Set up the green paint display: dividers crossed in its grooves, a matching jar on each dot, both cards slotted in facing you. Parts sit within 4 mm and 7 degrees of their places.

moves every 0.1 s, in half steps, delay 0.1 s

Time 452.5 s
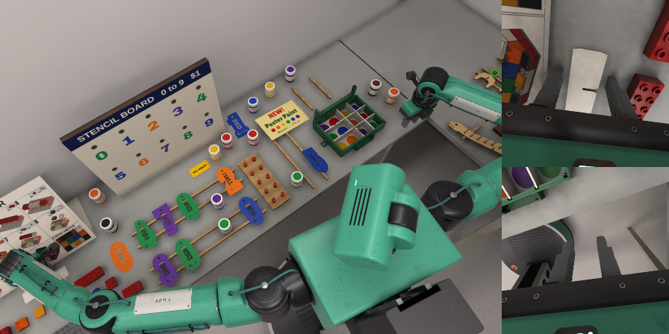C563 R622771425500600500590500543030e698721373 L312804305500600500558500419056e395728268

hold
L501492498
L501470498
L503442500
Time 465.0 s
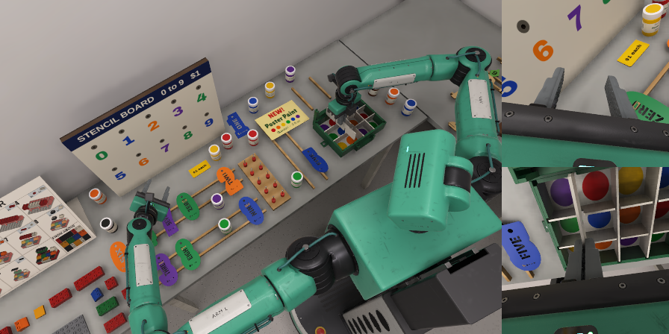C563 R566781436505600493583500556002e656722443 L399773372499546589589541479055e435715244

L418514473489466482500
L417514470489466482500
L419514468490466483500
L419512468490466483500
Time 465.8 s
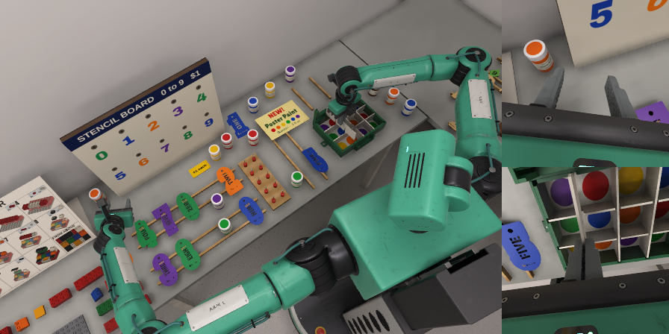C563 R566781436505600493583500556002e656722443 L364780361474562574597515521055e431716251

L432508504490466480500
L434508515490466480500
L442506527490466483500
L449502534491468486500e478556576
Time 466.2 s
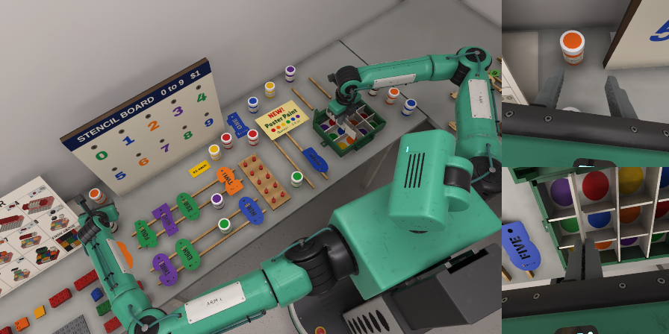C563 R566781436505600493583500556002e656722443 L349782363467571562590504543055e427727261

L465498533493476490500
L479494527496484492500
L493498512
hold
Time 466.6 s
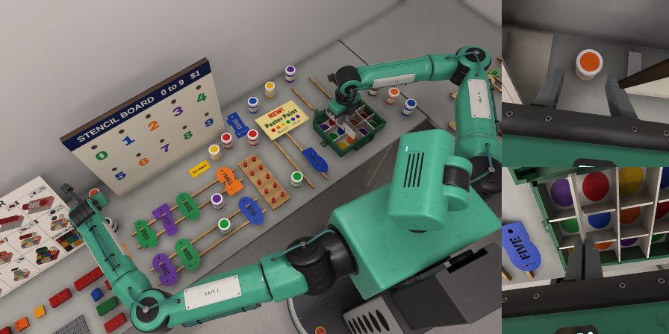C563 R566781436505600493583500556002e656722443 L342783369464577553583499556055e425733271

hold
hold
hold
hold
L503496500
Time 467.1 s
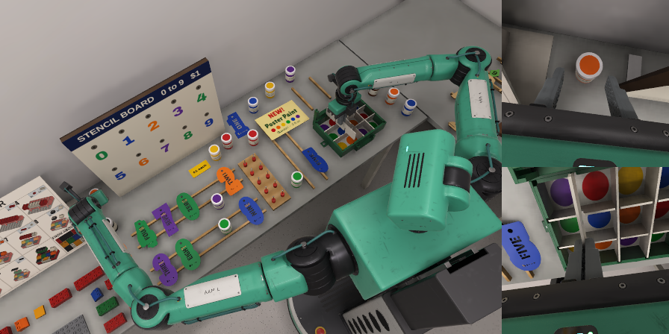C563 R566781436505600493583500556002e656722443 L341783369464577553583500556055e425733271

L504496501
hold
L503496500
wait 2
R504510498
R505520496500500497500
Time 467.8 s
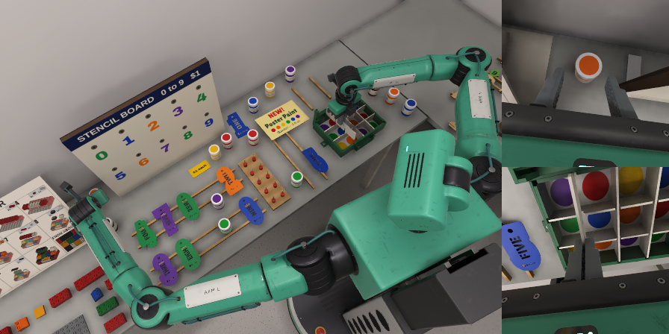C563 R566781436505600493583500556002e656723443 L342783369464577553583500556055e425733271

R504520498
R502510501500500500500
R502504501
R502504501502500501500
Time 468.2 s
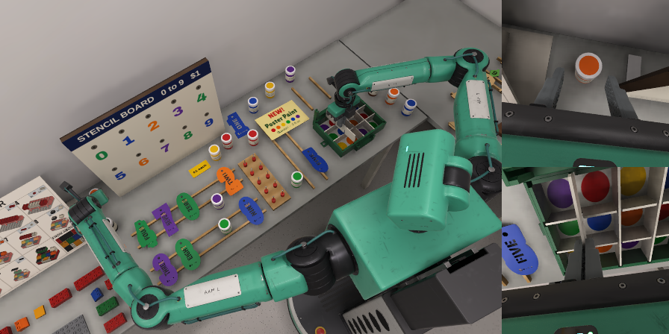C563 R566785436506600493583499556002e656724444 L342783369464577553583500556055e425733271

R500508500505500504500
R501516498508500506500
R504532498510500507500
R504548498508500506500
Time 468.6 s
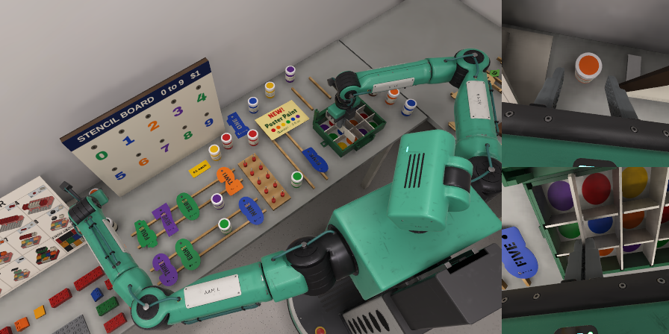C563 R566787436503600497583499556002e657726443 L342783369464577553583500556055e425733271

R504544498505500504500
R504526498
R504510498
hold
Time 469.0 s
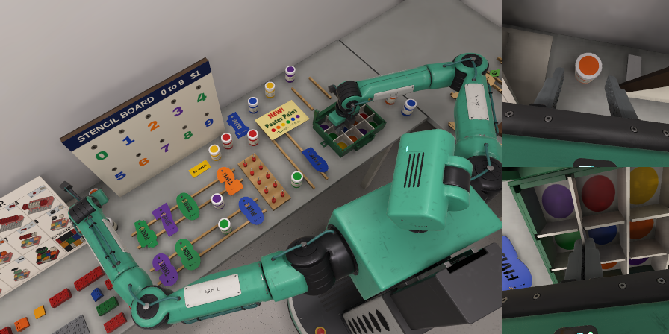C563 R566795436501600500583500556002e658729443 L342783369464577553583500556055e425733271

hold
hold
R503498500500500500514 L498518516499498502500
R503496500 L491536531
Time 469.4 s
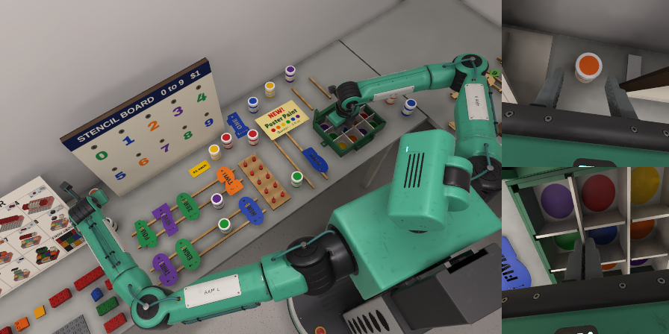C563 R566795436501600499583499556015e658729443 L341784370463577553582500557055e424734273

L489542534
R501494498 L488532523
R502472497 L492518514
R502446501502500501500 L497508508500500500480
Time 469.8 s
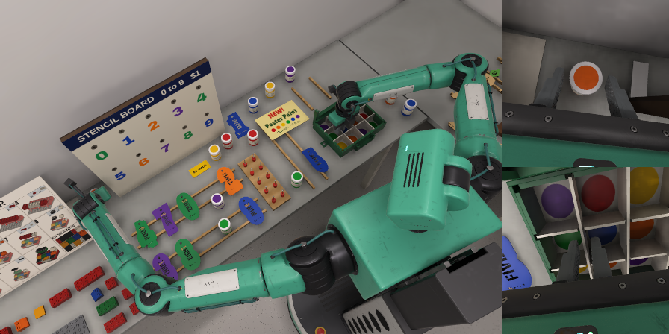C563 R566793436501600499583499556016e658728443 L338792376463577553582500557055e424739281

R497420510
R489406522502502501500 L504496498
R471420548505506504500e471458505 L504494498
R456448572508508503539 L505492496
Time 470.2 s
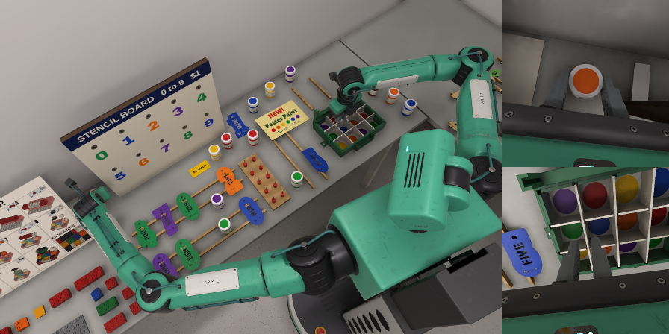C563 R563776441500600501584499555016e656720443 L338792376463577552582500557041e424740281

R446474587509508504500 L511478488502500501493
R443490595509510504500 L517458478502500501504
R445498596511510506500 L521434468
R443498595511510506500 L521416468
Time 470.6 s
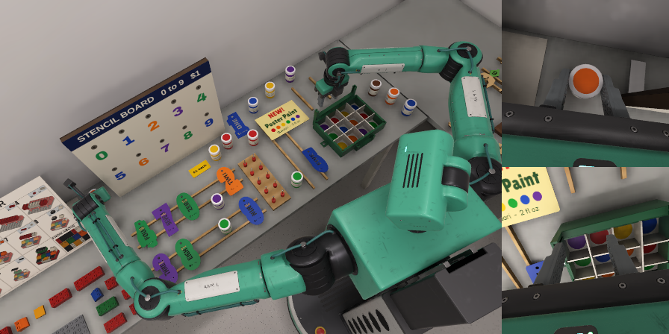C563 R551773461497600507587499549055e645719445 L341785373463576553582500557041e424736274

R442500597511510506500 L521402473500504500500e503464470
R442500599511510506500 L522398474501508498500e503464472
R444500598511510506500 L544426458501518498500
R444502598511510506500 L571460443500526500500
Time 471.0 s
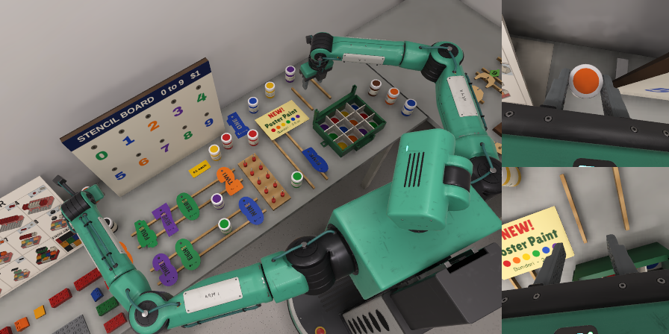C563 R539773481495599514591499542055e631718446 L346767366467577555586500552041e426727265

R440498595512510507500 L597484455500532500500
R444500593512510507500 L612496484500534500500
R447512593511508506500 L619502515498536499500
R452526584509508504500 L619502532498534499500
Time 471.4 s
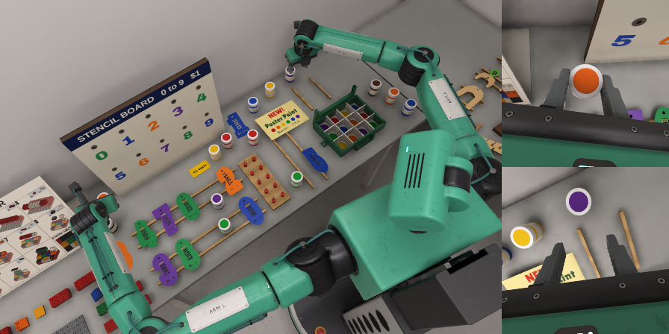C563 R526773501492598521593500536055e612720443 L368765362480577561595500530041e431716251

R469532554508506503500 L617504538500532500500
R486532525 L617502538500530500500e501506496
R501520506 L618500536500530500500
L617500538500530500500
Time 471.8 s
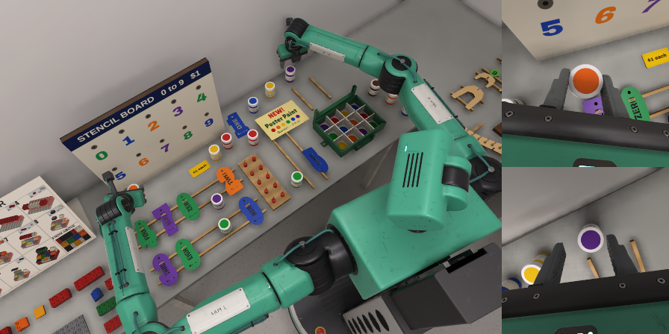C563 R522779509492597524594500533055e602724440 L392766370494577564600500509041e432715249

R503500500 L617502538501532498500
L614502538501530498500
L614502538500530500500
R502498497 L617502538500530500500
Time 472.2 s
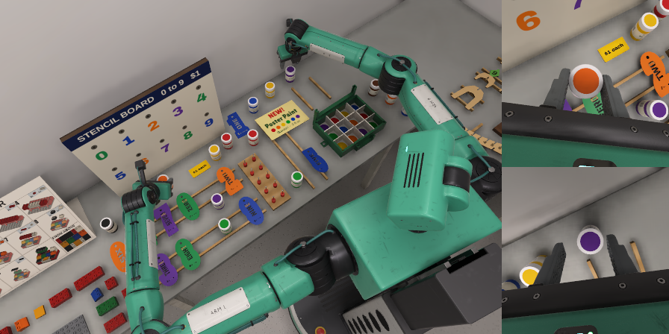C563 R522780509491597524594500533055e601724440 L416767378508577564599500487041e431717251

L616500535500530500500
L616500535500530500500
L615500537500530500500
L615502537501530498500
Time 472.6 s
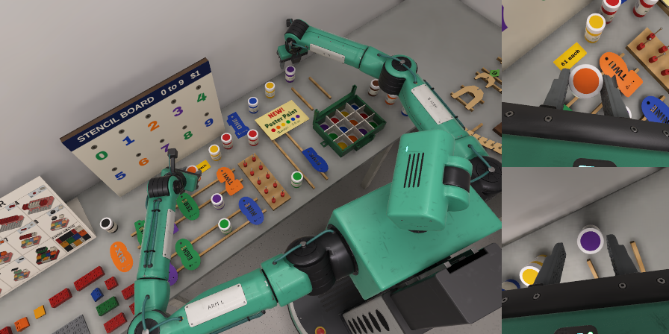C563 R522780509491597524594500533055e602724440 L440768385522577560594500466041e428724259

L615502534501530498500
L615500534500530500500e484546568
L615500534500530500500e485544579
L613500536500530500500
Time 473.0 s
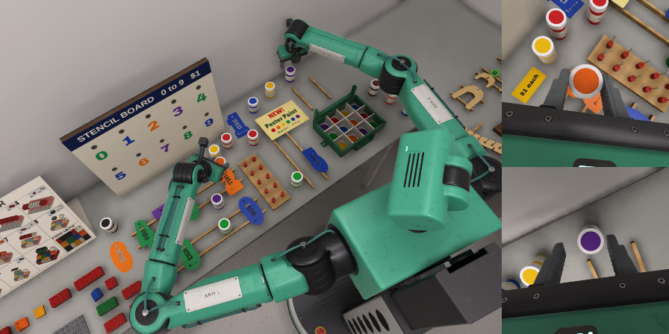C563 R522780509491597524594500533055e602724440 L461768392533577555586500448041e425731268

L615500534500530500500
L615500534500530500500
L613502533501530498500
L613502533501530498500
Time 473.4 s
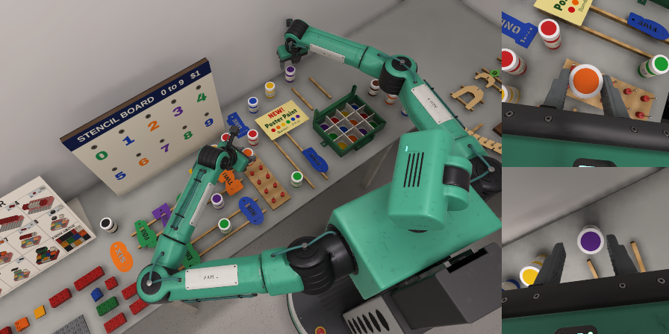C563 R522780509491597524594500533055e602724440 L487769400546577545570500429041e424743292

L613500533500530500500
L615500534500530500500e522532614
L613500533500528500500e528526612
L613502533500528500500e537526613
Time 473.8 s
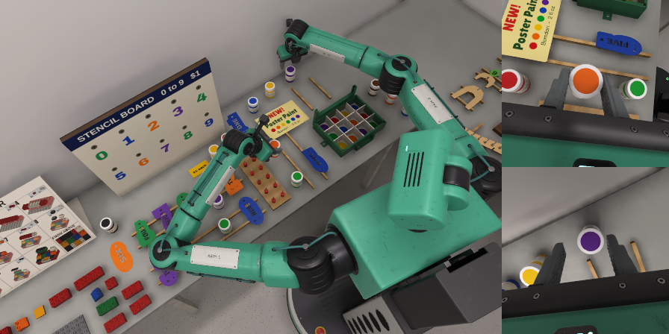C563 R522780509491597524594500533055e602724440 L511770407555577534553499415041e428750316

L611502532500528500500e544526611
L611500532500530500500e551522611
L611500532500530500500e556516608
L611500532500530500500e563512605
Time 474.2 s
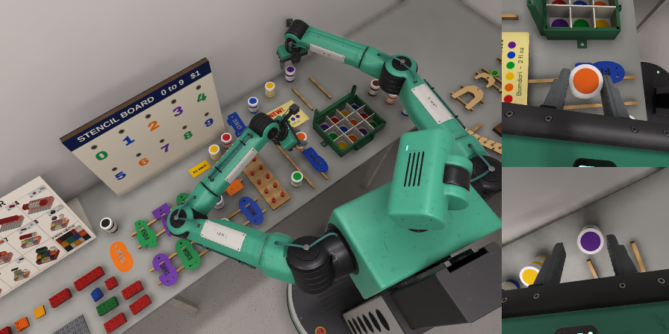C563 R522780509491597524594500533055e602724440 L534770414561577521533499406041e438754339

L611502532500530500500e570510600
L611502532501528498500e576508595
L610500530501528498500
L610500530500530500500
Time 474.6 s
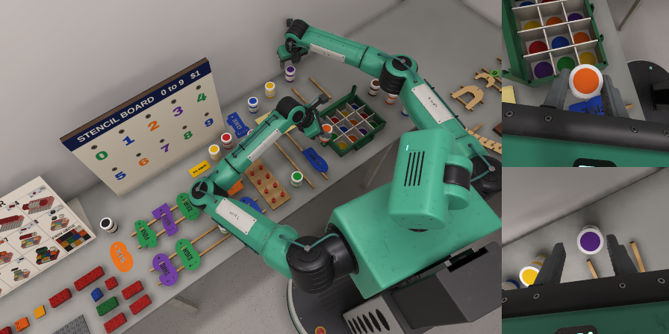C563 R522780509491597524594500533055e602724440 L554771421564576509515499401041e450755355

L605500530502528501500
L599500528502526501500
L576502519500520500500
L550498513501514498500
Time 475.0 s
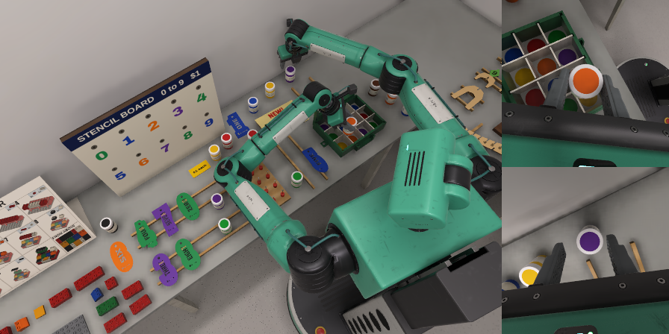C563 R522780509491597524594500533055e602724440 L577772427564577494493499400041e472755374

L522498504
hold
hold
hold
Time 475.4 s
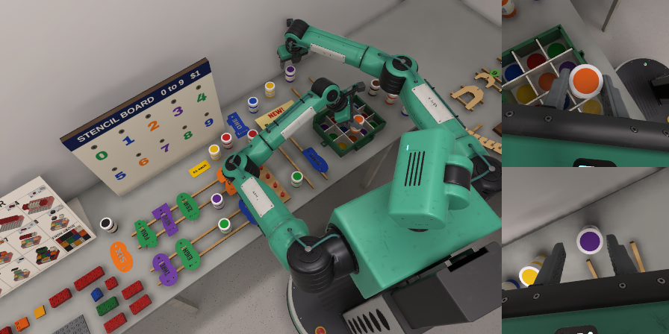C563 R522780509491597524594500533055e602724440 L580772428564576493490500400041e475755376

hold
hold
hold
R501496496 L497498498
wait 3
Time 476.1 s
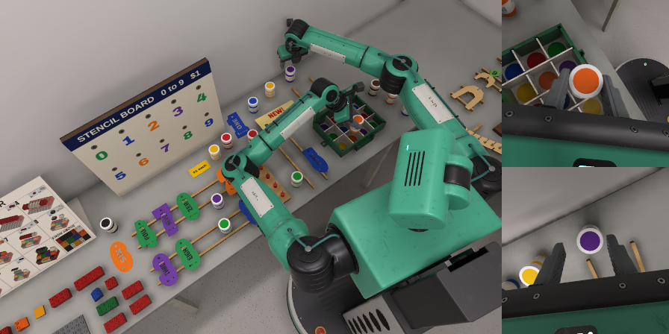C563 R522780509491597524594500533055e602723440 L580772428564576494490500400041e475755376

R507522498 L504526495
R510544500503500500500 L508554493500502500500
R510552500 L506572495e502532487
R504542498 L502568497
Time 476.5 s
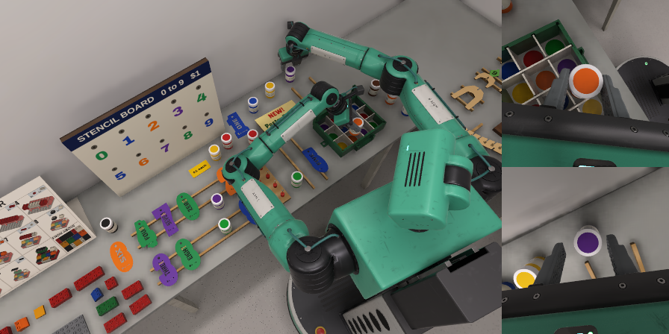C563 R523786509492596525594500533055e603727440 L581779428564576493489500401041e475759374

R501526496 L500556497
R499514494500500500480 L500540497
L498524499
R501496498 L498512499502500501510
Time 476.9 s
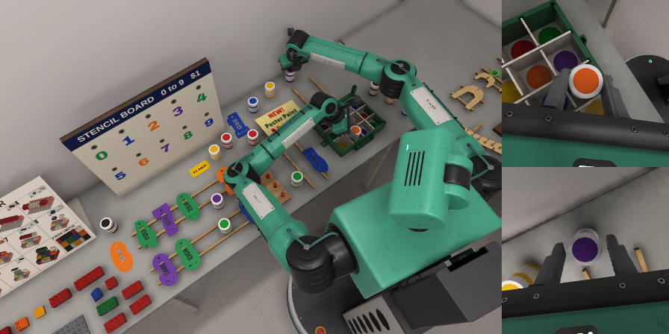C563 R523791509492596525594500533041e603729440 L581790427564576493489500401041e476764372

L498502499502500501507
R500490497 L500500497
R501470496500500500493 L501496498
R502442497500500500504 L500492497
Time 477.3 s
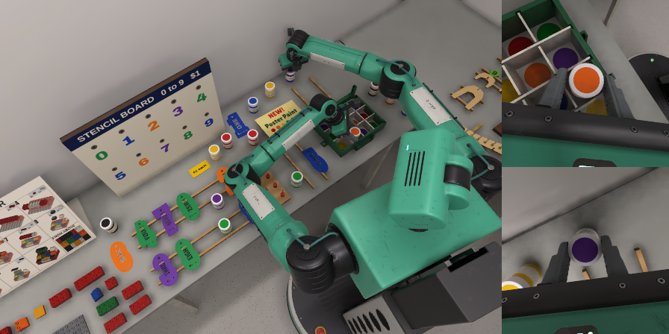C563 R523790509492596525594500533040e603728440 L581791428564577493489500401048e476764372

R502414497 L497472498
R501396496 L490450497500496500500
R503386490500498500500 L461440498498488503500
R508388479500494500500 L428444499495480506500
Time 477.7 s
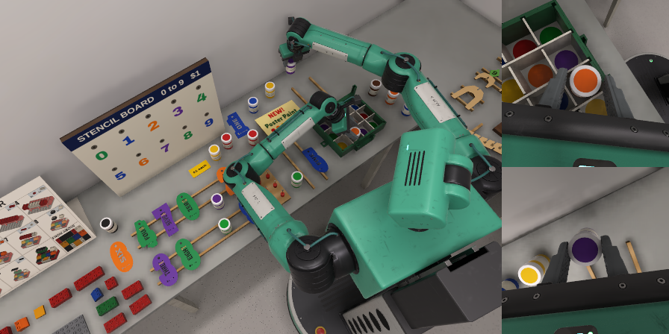C563 R523772509491596525594500533040e605718441 L579785428564577494492500400048e472760372

R519404454500484500500 L402464501496472509500
R532426431500476500500 L392488501494468511507
R542454411500470500500 L388500498494468511500e429480449
R546478399498468499500 L387500500494468511500e433476449
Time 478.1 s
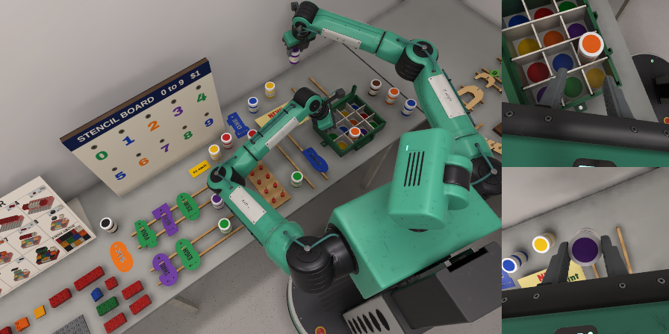C563 R528754498488596524589500545040e621710444 L558779428558581504513496401055e457755363

R547494395497466500500 L387500500494468511500
R547500395497464500500 L386500499493468510500
R548500393498464499500 L386500499493468510500
R548500393498464499500 L387500500493470512500
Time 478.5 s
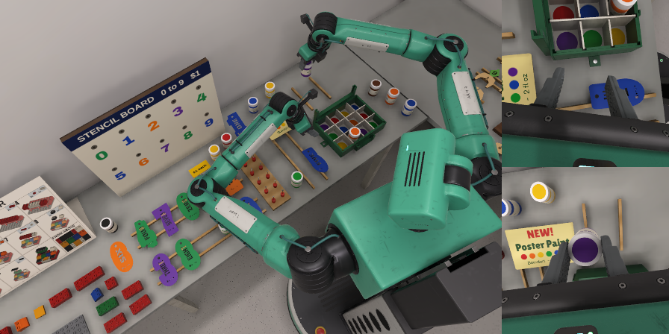C563 R537752480483596521577500564040e636710445 L537779428551585512533494406055e448752354

R548500393498466499500 L387500497493470512500
R550504395497466500500e560504493 L386498499494468511500e460476450
R546514397497466500500 L386498499494466511500e463472452
R542528404498468499500 L387500497493468512500
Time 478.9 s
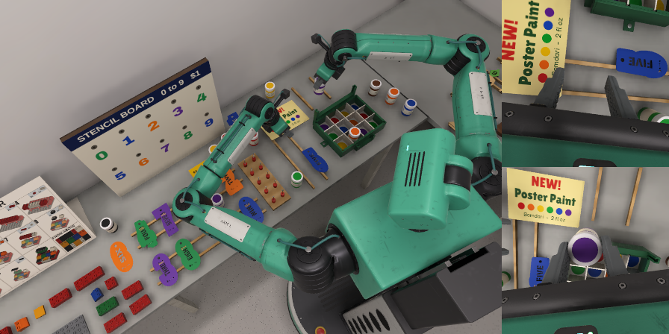C563 R548753455478596516556500583040e654711443 L509779429539590520557493418055e436746340

R531560433498476499500 L387500497493468512500
R516584462499486502500 L383498499494468511500
R508578483 L384498498494468511500
R503550492 L387500497493468512500
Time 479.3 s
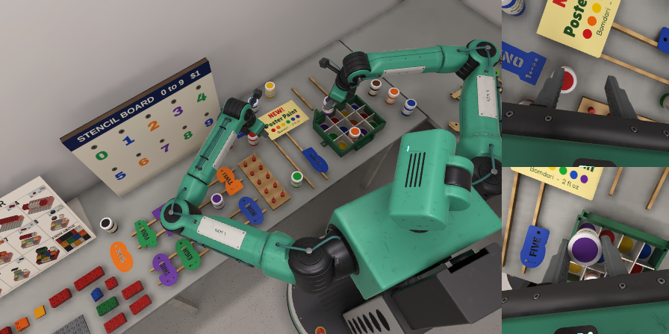C563 R553764444476596512544500590040e658717443 L488780428528593523573494432055e432743333

R501522496 L391498495493468512500
L395498496494470511500
R501498498 L420498497497478508500e492486487
L450498497498486506500e495486494
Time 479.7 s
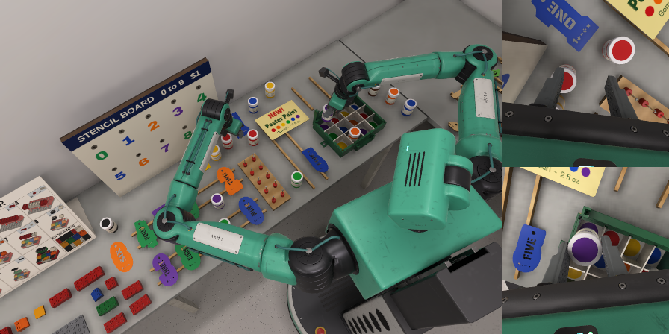C563 R553771443476596512544500590040e659720443 L462780428514596524588498453055e429739326

L477498498499492504500e498494499
hold
hold
hold
